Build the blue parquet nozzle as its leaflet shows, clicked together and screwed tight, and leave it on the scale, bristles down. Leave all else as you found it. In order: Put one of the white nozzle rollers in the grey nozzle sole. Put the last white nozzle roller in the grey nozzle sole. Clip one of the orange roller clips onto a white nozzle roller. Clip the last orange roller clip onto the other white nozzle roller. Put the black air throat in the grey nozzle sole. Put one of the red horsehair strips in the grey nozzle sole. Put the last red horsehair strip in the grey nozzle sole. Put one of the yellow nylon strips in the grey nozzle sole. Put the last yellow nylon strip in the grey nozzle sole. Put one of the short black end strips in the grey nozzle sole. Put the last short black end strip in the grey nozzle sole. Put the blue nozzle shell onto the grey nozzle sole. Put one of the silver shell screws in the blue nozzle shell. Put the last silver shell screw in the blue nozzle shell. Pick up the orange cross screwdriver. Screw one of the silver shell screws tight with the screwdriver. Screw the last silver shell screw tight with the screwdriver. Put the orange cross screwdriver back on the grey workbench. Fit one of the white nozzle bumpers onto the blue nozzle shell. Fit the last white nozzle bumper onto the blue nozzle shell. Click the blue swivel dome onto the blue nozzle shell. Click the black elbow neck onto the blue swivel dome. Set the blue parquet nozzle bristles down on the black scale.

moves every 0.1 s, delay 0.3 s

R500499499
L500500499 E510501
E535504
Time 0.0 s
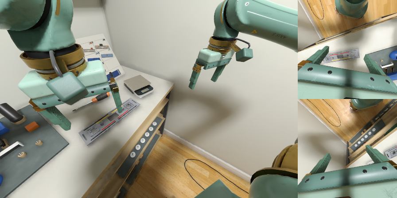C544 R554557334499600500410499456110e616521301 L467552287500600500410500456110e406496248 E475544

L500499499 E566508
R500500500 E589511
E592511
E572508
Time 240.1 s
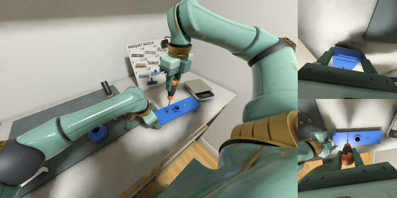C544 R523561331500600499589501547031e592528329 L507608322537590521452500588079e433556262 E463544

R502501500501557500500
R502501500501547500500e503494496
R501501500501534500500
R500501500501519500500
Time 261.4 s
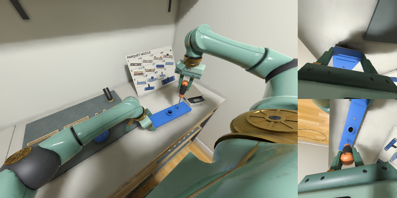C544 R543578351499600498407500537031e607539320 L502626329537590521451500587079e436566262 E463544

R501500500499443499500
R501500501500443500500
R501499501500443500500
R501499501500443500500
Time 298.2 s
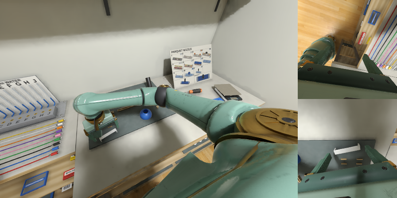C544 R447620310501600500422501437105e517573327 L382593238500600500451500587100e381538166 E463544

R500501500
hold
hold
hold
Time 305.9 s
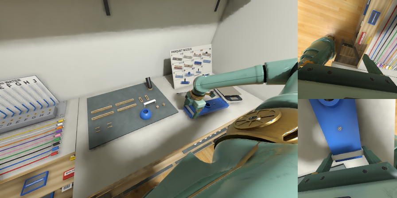C544 R563624351499600501531501405096e612531312 L382593238500600500451500587100e381538166 E463544

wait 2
R500488499500500500506
R497477500500502500500
R481474506500510500500
R464479511500519500500
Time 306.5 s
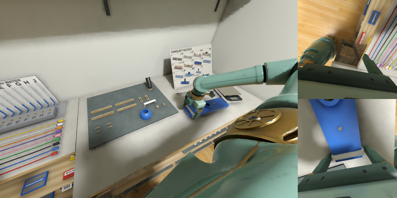C544 R563623351499600501531501405106e612530312 L382593238500600500451500587100e381538165 E463544

R454488515500527500500
R451495516500531500500
R451498515500533500500e470551527
R453499514500533500500
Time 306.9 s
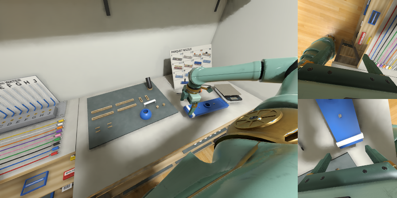C544 R553614354499600501512501401106e611533314 L382593238500600500451500587100e381538166 E463544

R455500513500532500500
R456501512500532500500
R455500513501532499500
R455499514501532499500
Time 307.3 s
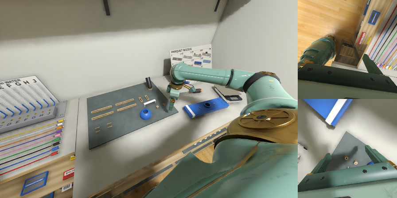C544 R531613360499600500460499408106e596556327 L382593238500600500451500587100e381538166 E463544

R456499513501529500500
R459500512501524500500
R466501510501518500500
R474503508501513501500
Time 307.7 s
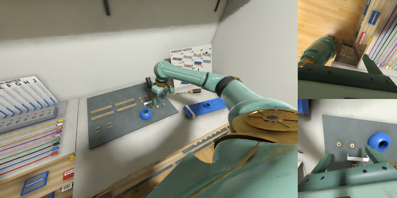C544 R512613366500600500424500435106e577563335 L382593238500600500451500587100e381538166 E463544

R486505504501507501500
R496506501
R501505500
R501502500
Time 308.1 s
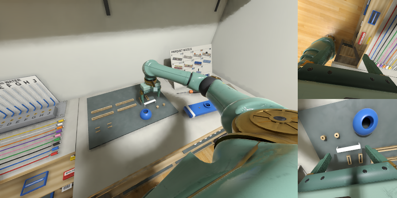C544 R500614369500600500412500452106e566565337 L382593238500600500451500587100e381538166 E463544

R501500500500500500500
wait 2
R500509499
R500519499500501500500
R500523499
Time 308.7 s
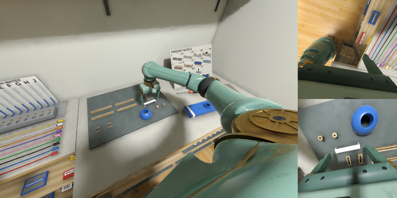C544 R500616369500600500412500452106e566566337 L382593238500600500451500587100e381538166 E463544

R501520500
R501511500
R500504499
hold
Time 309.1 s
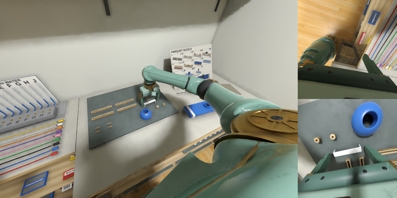C544 R500623369500600500412500453106e565570336 L382593238500600500451500587100e381538165 E463544

hold
hold
hold
R500499500500500500471
hold
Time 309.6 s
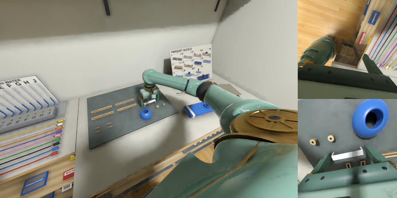C544 R500625369500600500412500453106e565570335 L382593238500600500451500587100e381538165 E463544

hold
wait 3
R501490500500499500500
R505480500500497500500
R517473500500494500500
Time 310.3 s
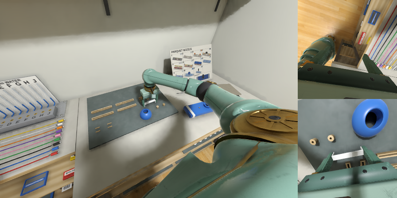C544 R500625369500600500412500453087e565570336 L382593238500600500451500587100e381538166 E463544

R531471499499491500500
R545474499499487500500
R555481500499484500500
R560487500499482500500
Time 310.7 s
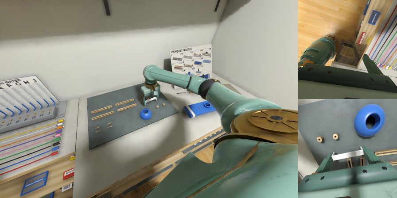C544 R505617369500600501415500447087e572565336 L382593238500600500451500587100e381538165 E463544

R562491499499481499500
R562494499499480499500
R562496499499479499500
R562498499499478500500
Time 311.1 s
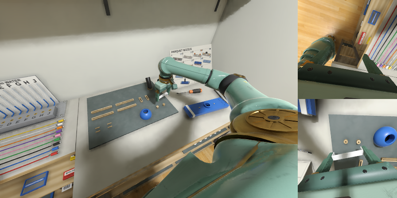C544 R527609369499600500430500429087e592556329 L382593238500600500451500587100e381538165 E463544

R562498499500478500500
R562499500500478500500
R562499500500478500500
R562499500500478500500
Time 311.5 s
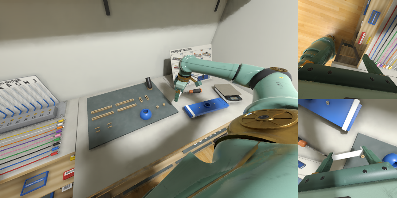C544 R553608370499600500455500411087e607541319 L382593238500600500451500587100e381538165 E463544

R562499499500478500500
R562499499500479499500
R561499499500480499500
R560500499499481500500
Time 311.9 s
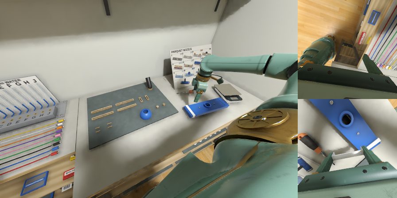C544 R579608370499600500486500401087e614527310 L382593238500600500451500587100e381538165 E463544

R559501499499482500500
R553503500500485500500
R544506500500489499500
R532511499500492499500
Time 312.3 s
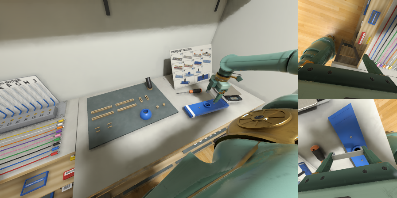C544 R605608371499600500514500401087e616524305 L382593238500600500451500587100e381538166 E463544

R521513499500494499500
R511511500
R503508500500499500500
R500504500
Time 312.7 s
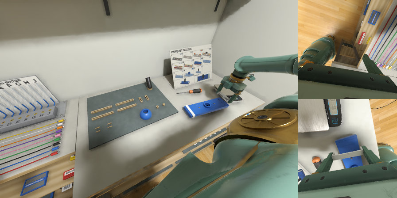C544 R622612371500600500529500404087e616527305 L382593238500600500451500587100e381538165 E463544

R500501499
R500500499
hold
hold
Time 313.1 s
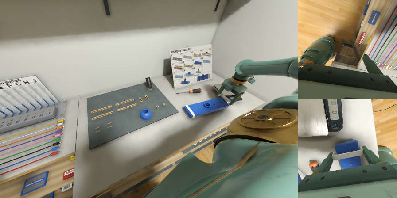C544 R624615371500600500531500405087e616528306 L382593238500600500451500587100e381538165 E463544

hold
hold
hold
R499499500
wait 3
R501502501501499500500
R500504502501499501500
R500505502
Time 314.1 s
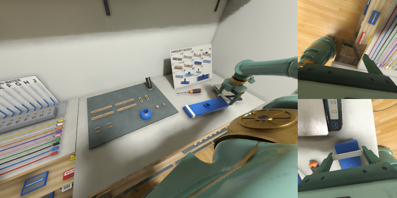C544 R624615371500600500531500405087e616528306 L382593238500600500451500587100e381538166 E463544

R500505501
R500507500
R500508499
R500509499
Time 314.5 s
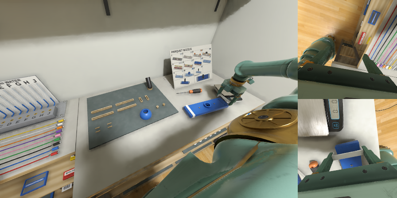C544 R624617372499600501532501405087e616529307 L382593238500600500451500587100e381538165 E463544

R500509500
R500509500
R500509500
R500508499
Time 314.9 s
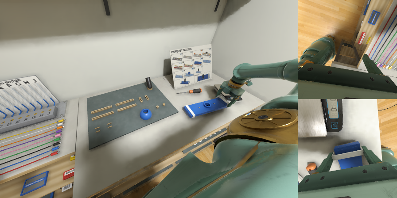C544 R624621372499600500531501405087e615531308 L382593238500600500451500587100e381538166 E463544

R500507499
R500506500
R500508500
hold
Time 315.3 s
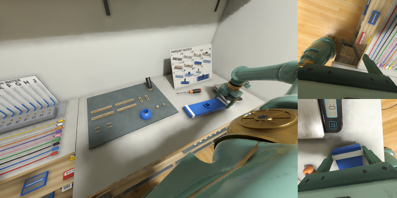C544 R624624372499600501531501405087e615532309 L382593238500600500451500587100e381538166 E463544

hold
R500502500
R500498500
R500496499
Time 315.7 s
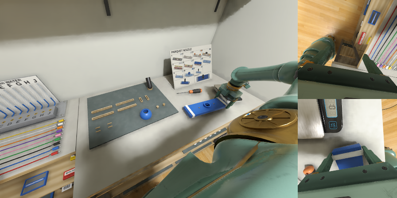C544 R624624372499600502531502405087e615533310 L382593238500600500451500587100e381539166 E463544

R500495499
hold
hold
hold
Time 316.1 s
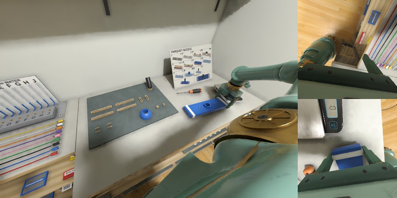C544 R624623371500600501532501405087e615532309 L382593238500600500451500587100e381538165 E463544

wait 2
R500500500
R500502500
R499502499
R499501499
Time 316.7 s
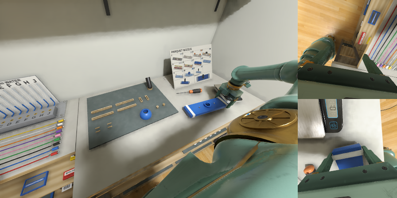C544 R624623372500600501532501405087e615532309 L382593238500600500451500587100e381538165 E463544

hold
hold
R500500500500500500513
hold
hold
